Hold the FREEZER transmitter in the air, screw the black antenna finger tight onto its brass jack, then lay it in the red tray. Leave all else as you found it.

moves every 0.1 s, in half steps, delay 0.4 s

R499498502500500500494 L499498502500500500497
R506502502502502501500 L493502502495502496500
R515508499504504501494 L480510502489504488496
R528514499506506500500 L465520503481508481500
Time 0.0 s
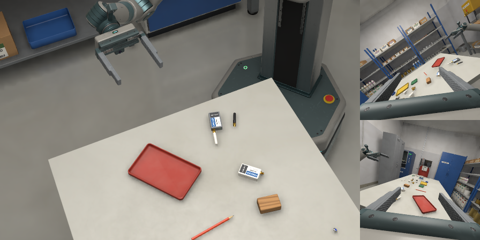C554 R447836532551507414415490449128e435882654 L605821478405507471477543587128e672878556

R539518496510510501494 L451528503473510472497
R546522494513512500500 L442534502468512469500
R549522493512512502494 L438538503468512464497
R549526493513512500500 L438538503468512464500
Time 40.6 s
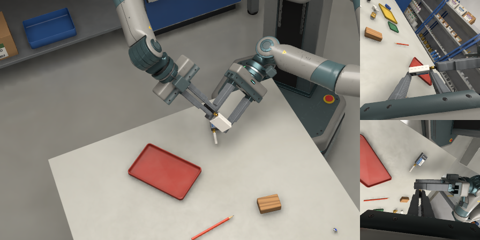C554 R498841499561578487568458560007e440775591 L500856497438536430440421513059e614820502

R501500503425402518500
R501500504420394518500
R501500504418392519500
R499498502416392519500
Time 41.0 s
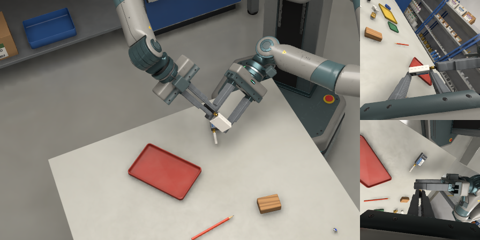C554 R498841499560579487563464569027e439777591 L500855497438536430440421513059e614820502

R501498503416392519500
R501498504418390519500
R501498503418390519500
R501498503419390518500
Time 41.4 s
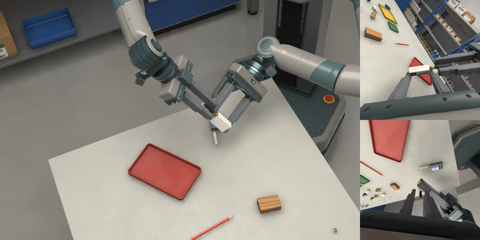C554 R498841499560579487511508599030e437784591 L500856497438536430440421513059e614820502

R501498503417392517500
R499498502417392517500
R499498504417392517500e502528492
R501498503416392519500
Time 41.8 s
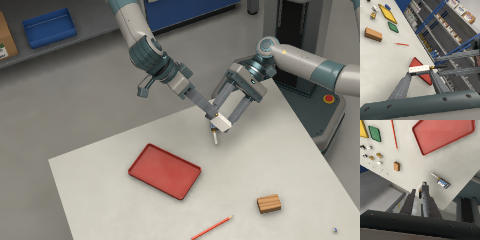C554 R498841499560579487451549572030e436791590 L500856497438536430440421513059e614820502

R501498503416392519500
R501498503416390519500
R501498503418390519500
R501500503418390519500
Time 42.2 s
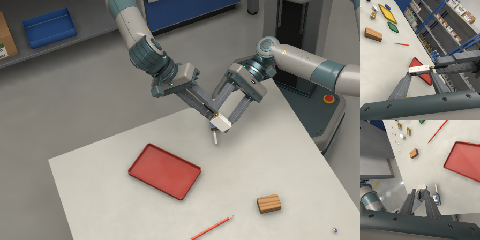C554 R498841499560579487421561502030e435796590 L500856497438536430440421513059e614821502

R501498503418392519500
R499498502427404516470
R499498504473462506500
R501498503523530493500
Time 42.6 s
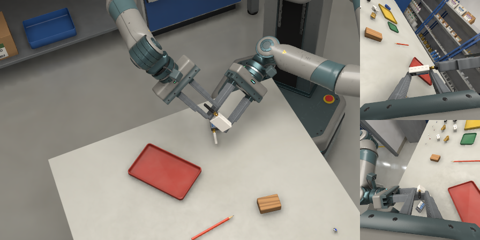C554 R498841499560579487443531424030e436800589 L500856497438536430440421513059e614821502

R499498502561582486500
R499498502580606482500
R499498502586614482500
R499498502586616482500e503466499
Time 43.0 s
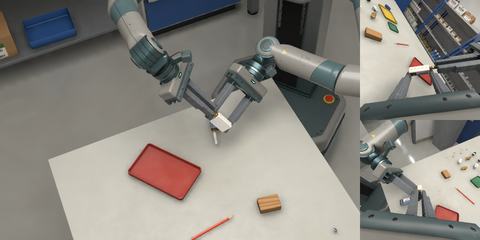C554 R498841499560579487472506404008e436803589 L500856497438536430440421513059e614820502

R501498503586616482500
R501498503586616482500
R501498503587616480500
R501498503587614480500
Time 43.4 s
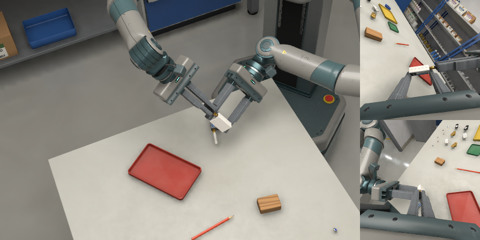C554 R498841499560579488429546447008e436799589 L500856497438536430440421513059e614820502

R499498502587614480500
R499498502586614482500
R501498503588614482500
R501498503588616482500
